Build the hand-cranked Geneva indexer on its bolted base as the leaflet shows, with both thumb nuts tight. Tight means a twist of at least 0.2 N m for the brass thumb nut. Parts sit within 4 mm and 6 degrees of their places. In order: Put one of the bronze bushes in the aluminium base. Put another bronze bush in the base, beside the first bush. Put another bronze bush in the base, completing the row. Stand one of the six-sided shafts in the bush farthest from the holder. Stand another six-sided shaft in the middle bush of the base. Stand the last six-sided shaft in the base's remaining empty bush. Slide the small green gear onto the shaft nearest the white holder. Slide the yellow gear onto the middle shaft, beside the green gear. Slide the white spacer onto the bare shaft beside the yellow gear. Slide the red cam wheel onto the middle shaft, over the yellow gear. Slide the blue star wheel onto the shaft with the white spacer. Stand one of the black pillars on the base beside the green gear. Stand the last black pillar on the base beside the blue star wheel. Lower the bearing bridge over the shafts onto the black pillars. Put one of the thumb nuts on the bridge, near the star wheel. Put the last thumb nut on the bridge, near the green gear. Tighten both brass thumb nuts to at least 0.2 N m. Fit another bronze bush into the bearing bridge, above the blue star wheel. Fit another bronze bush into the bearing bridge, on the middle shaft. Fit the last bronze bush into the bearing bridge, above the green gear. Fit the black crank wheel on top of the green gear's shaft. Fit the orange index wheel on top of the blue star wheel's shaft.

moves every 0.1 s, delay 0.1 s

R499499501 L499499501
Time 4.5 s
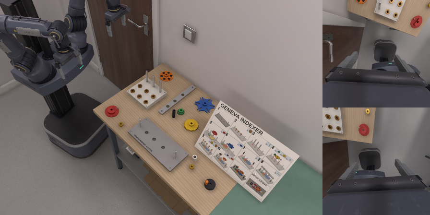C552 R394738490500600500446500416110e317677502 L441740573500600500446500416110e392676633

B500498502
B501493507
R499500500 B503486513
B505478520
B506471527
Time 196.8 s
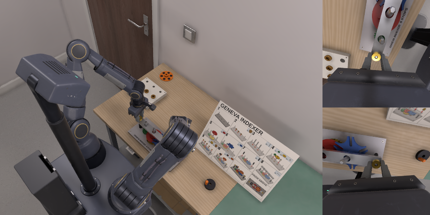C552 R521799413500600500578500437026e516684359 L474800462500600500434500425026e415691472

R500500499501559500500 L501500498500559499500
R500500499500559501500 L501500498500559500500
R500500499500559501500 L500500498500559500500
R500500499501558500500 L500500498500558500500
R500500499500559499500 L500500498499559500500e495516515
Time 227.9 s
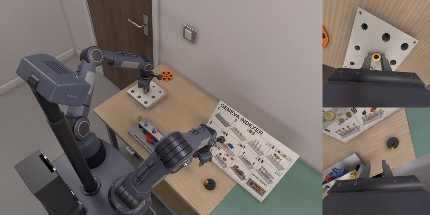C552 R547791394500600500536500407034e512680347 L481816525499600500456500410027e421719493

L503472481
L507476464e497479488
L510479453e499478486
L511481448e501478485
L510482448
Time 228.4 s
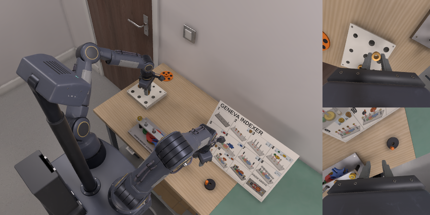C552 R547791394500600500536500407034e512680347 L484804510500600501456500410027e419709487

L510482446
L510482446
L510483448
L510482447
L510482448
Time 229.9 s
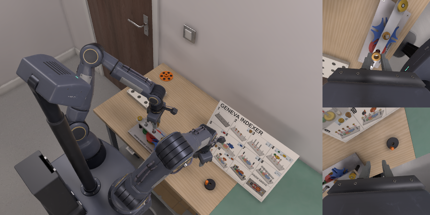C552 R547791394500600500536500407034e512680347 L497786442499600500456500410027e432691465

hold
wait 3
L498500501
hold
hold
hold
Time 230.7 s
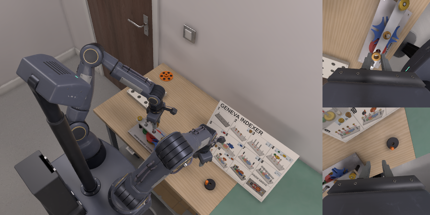C552 R547791394500600500536500407034e512680347 L497786442499600500456500410027e432691465

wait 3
L493501499
L487504498
L489506498
L495509499
L499509500
L499508499
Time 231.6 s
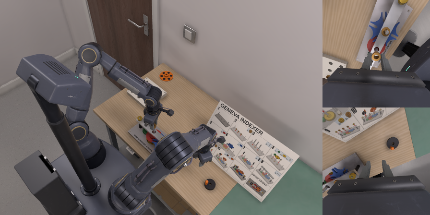C552 R547791394500600500536500407034e512680347 L494789442500600500456500410027e431690465

L499505499
hold
hold
hold
L499509499
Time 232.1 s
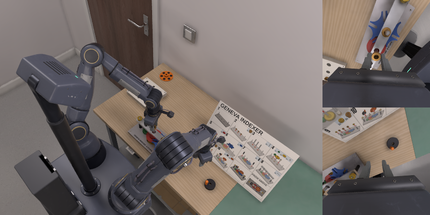C552 R547791394500600500536500407034e512680347 L494792442499600500456500410027e432691466

L500518498
L499518498
L499510499
L499505500
hold
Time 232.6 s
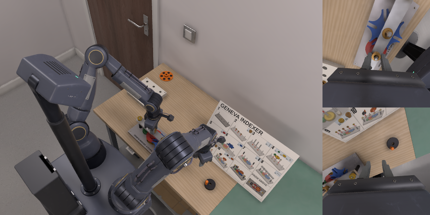C552 R547791394500600500536500407034e512680347 L494798441499600500456500410027e436693466

hold
hold
L499503500
L499506500
L499505499
L499502499
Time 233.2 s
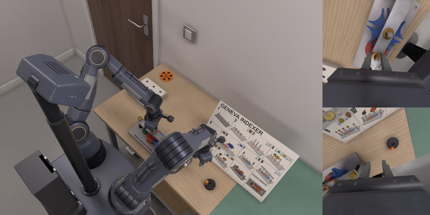C552 R547791394500600500536500407034e512680347 L494800442499600500456500410027e437694467

hold
hold
L499499500500500500510
hold
hold
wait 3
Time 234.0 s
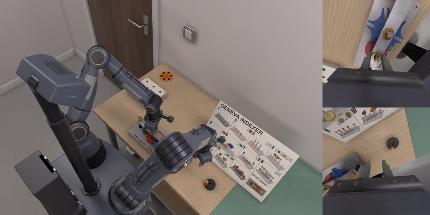C552 R547791394500600500536500407034e512680347 L494801441499600500456500410037e437694467

hold
hold
R507510492500499500532 L499486500
R515522484 L499472501
R521530478500498500500 L497461508500499500500
R523532477 L494459518500499501505
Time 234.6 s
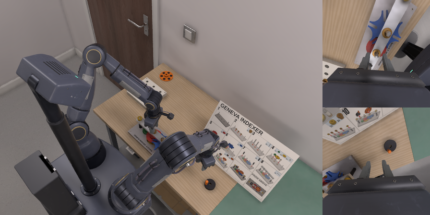C552 R551797390500600500537500407034e514682348 L494793442500600500456500410037e434692466

R523531476500498500500 L490471534500498500500
R520528479500498499500 L486489547500497500500e474500511
R515522484500498499500 L484498556500497500500
R510514490 L484499556500497500500
R505506494 L484499556
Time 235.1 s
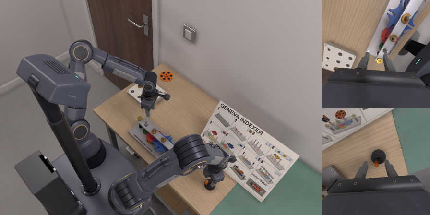C552 R561812380500600500540500409057e525689351 L489784463499600500460499408042e420689468

L484500555501497500500
L484500555501497500500
L484499556500497500500
L484499556500497500500
L485500555501497500500
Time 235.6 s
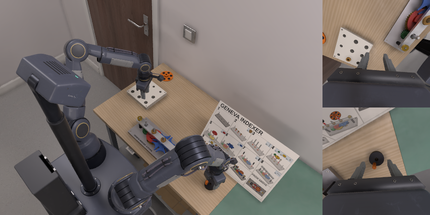C552 R562813379500600500540500409066e527690351 L481783493500600499465499406042e412692473

L485500555501497500500
L484500556501497500500
L484502555500497500500e499520519
L485506553500497500500
L487519547501497500500
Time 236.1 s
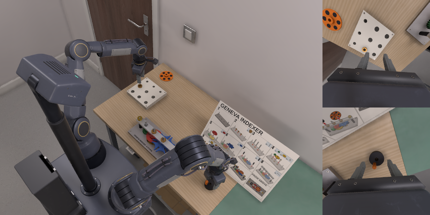C552 R562813379500600500540500409066e527690351 L474784522499600499470499405042e411699481

L490532538
L493544523501499500500
L496549512
L499540503
L499527500
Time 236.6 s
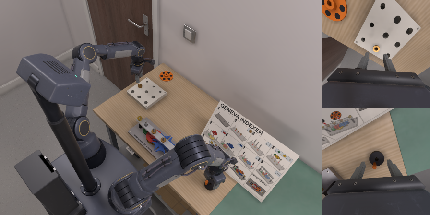C552 R562813379500600500540500409066e527690351 L470804536499600500472499404042e414713491

L499512499
L500504498
hold
hold
hold
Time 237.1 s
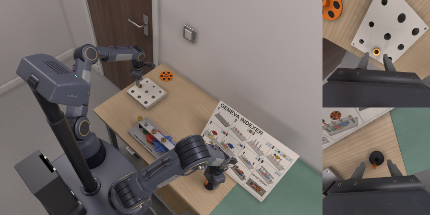C552 R562813379500600500540500409066e527690351 L470809536499600500472500404042e415716492

hold
hold
L499498499
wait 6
L501509499500500499500
L501518498
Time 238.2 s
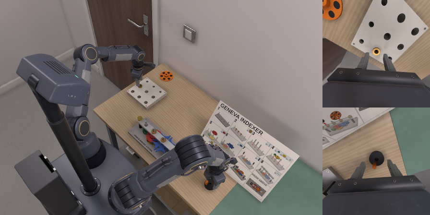C552 R562813379500600500540500409066e527690351 L470809536499600500472500404042e415715492

L500519498
L500513499500499500460
L500507500500500500460
L500503500500500500460
L500501499500500500466
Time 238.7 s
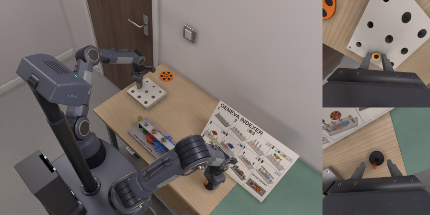C552 R562813379500600500540500409066e527690351 L471816536500600500472500404028e416719494

hold
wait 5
L499489499
L500478496
L503472481
L507475464e493475486
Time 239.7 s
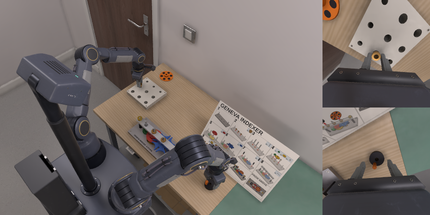C552 R562813379500600500540500409066e527690351 L471811535500600500473500404027e416717493

L509479453
L510481448
L510482447
L510482448
L510482448
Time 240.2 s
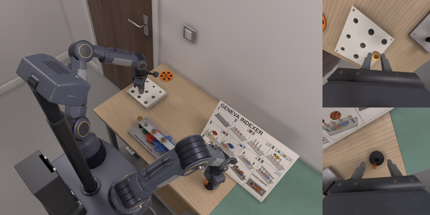C552 R562813379500600500540500409066e527690351 L476801510500600500473500404027e414703484

L510482447
L510482448
L510482447
L510482447
L510482447e503489486
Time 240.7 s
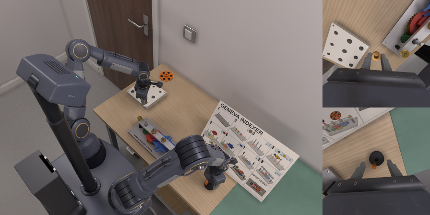C552 R562813379500600500540500409066e527690351 L481792483500600500473500404027e414693474

L510482448
L509483449
L509486452
L507491461
L504500475
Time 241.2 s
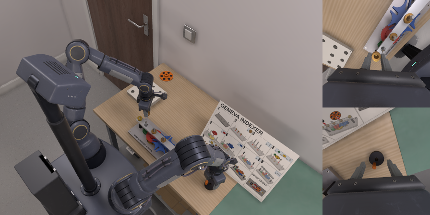C552 R562813379500600500540500409066e527690351 L486784457500600500473500404027e417687466

L501508491
L499508499
hold
hold
hold
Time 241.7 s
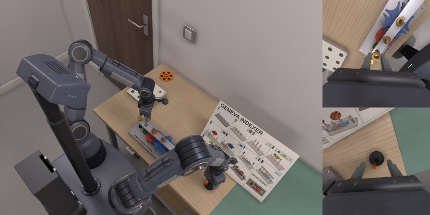C552 R562813379500600500540500409066e527690351 L486786453500600500473500404027e420687465

hold
hold
L499500501
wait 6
L493501499
L487504498
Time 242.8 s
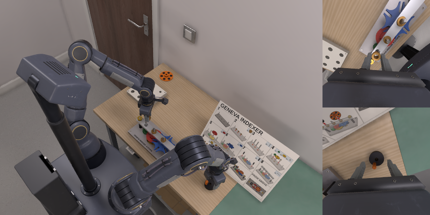C552 R562813379500600500540500409066e527690351 L486786453500600500473500404027e420687465

L489507498
L496508498
L499509499
L499508499
L499505500
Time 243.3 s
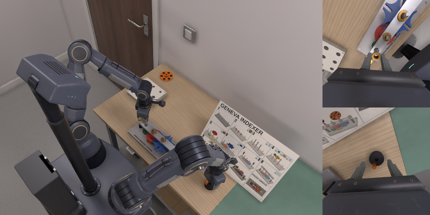C552 R562813379500600500540500409066e527690351 L483790453500600500473500404027e419687465

L499501500
hold
hold
L499509499
L499518499
L499518499
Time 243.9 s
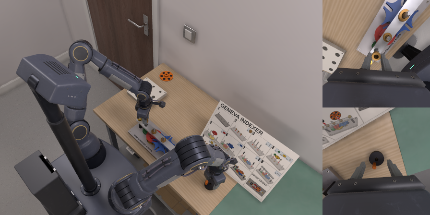C552 R562813379500600500540500409066e527690351 L483792453500600500473500404027e421688466

L499512500
hold
hold
hold
L499503500
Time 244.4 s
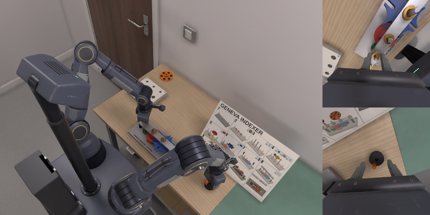C552 R562813379500600500540500409066e527690351 L483798452500600500473500404027e424690468

L499507500
L499506500
hold
hold
L499499500500500500510
L499499500500500500509
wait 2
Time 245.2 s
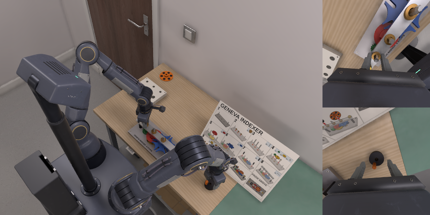C552 R562813379500600500540500409066e527690351 L483800452500600499473499404027e425691468

hold
hold
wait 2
R499511499 L499486499
R500523499 L499472500500499499500
R499525499 L501461507501498499500
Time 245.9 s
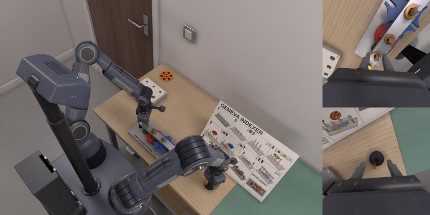C552 R562814379500600500540500409066e527691351 L483799452500600500473500404036e424690468

R499518500501499500460 L503460517501496498506
R499510500501499500460 L507472533501492496500
R500505499500500500460 L511487547501487493500
L513498556502485492500e496508513
R499499500 L513499556502485492500
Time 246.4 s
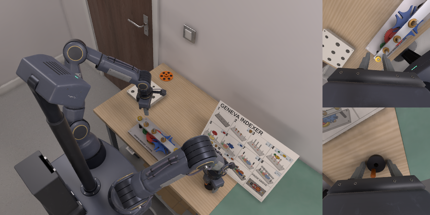C552 R562823379500600500541500409066e533696355 L487783465506600501484502401036e415686465

R499498500500500499460 L513499556502485493500
R499499500500500500490 L513499556503485492500
R499499500500500500490 L514500555503486492500
R499499499500500500490 L514499556503486492500
L513499556502485492500
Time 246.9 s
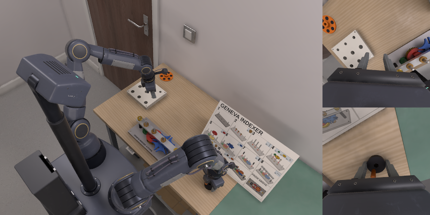C552 R562823379500600500541500409053e533696355 L494783494518598508512506401042e415691472

L513499556502485492500
L513499555503485492500
L513498556503485492500
L512498556503485492500
L513499557503485492500
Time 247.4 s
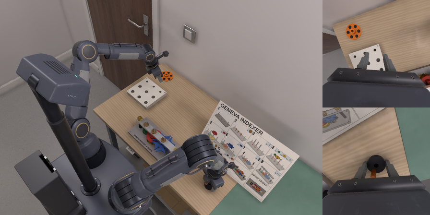C552 R562823379500600500541500409053e533695355 L502783524528594518538506408042e420699479

L514499556503485492500e517529518
L513500556503485492500
L512506553503485492500
L511514548503485492500
L509529538502489494500
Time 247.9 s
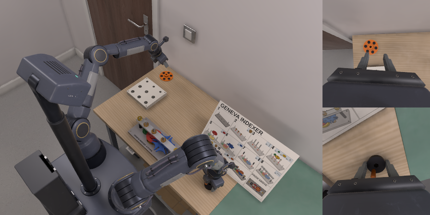C552 R562823379500600500541500409053e533695355 L509784553534589530562502421042e429714488

L507541527501494496500
L504549513
L501550504
L500540499
L500527498
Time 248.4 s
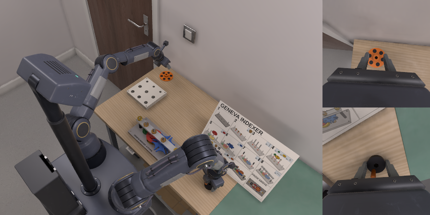C552 R562823379500600500541500409053e533695355 L512805566536587534570499428042e437731493

L500512498
hold
hold
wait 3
L500499498
hold
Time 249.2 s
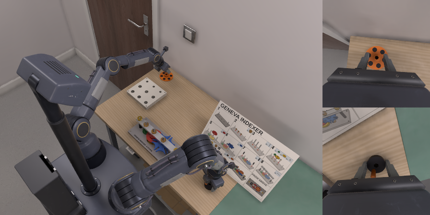C552 R562823379500600500541500409053e533695355 L512812565536587534570499428042e437735494

hold
hold
R499484500
R499467500
R499452500 L499498499
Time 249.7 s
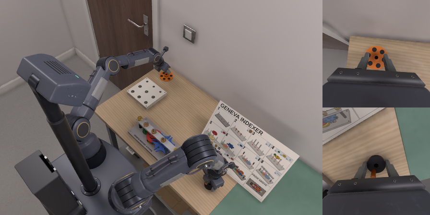C552 R562821379500600500541500409053e531694354 L513812565536587534570499428042e437735494

R498447499
R496443502
R492448505500499500500
R488459509500494500500
R485473511500488500500
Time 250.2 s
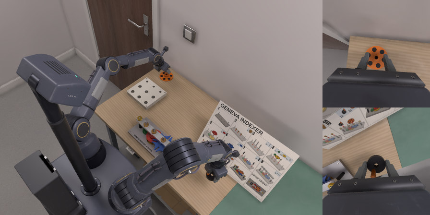C552 R561794380500600500541500409053e516682343 L513812565536587534570499428042e437735494

R483483512500484500500
R483490511500482500500
R482493512500481501500
R481495513500480501500
R479497515500480500500
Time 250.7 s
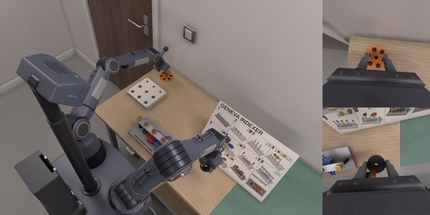C552 R553786386500600500565500424053e510680340 L513812565536587534570499428042e437735494

R478499516500481500500
R477500516500481500500
R477500516500481500500
R477499516500481500500
R478499516500481500500
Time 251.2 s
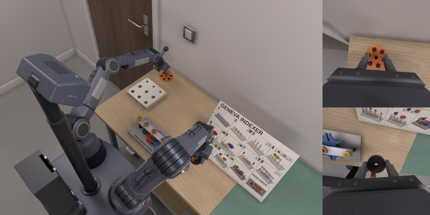C552 R542785395500600500587500451053e509679341 L513812565536587534570499428042e437735494

R477499516501480500500
R477500516501481500500
R478499516500481500500
R478499516500481500500
R477499516500480500500
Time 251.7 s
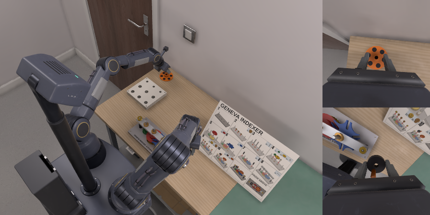C552 R530785404500600500599500484053e509679344 L513812565536587534570499428042e437735494

R477500516500481500500
R477500516500481500500
R478499516500481500500
R477499516500480500500
R478499515501481500500
